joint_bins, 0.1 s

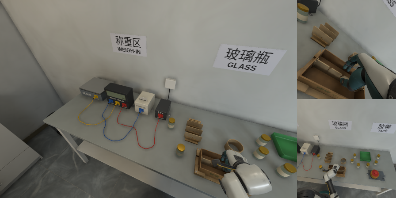R joints -20 27 126 -1 -67 38, 362 -351 73, 9 -5 -99, 94 -34 10, 28, tips 15 25 124, 23 69 126, 7 68 125, -10 39 62, -21 38 57. Torso joints 374. Base. Camera 85 2 705, 76 6 -65, 7 -100 0

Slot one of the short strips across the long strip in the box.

145 120 127 131 113 116 75 128 128 128 128 128 128 128 128 128 128 128 129 128 128 128 128 128 128 128
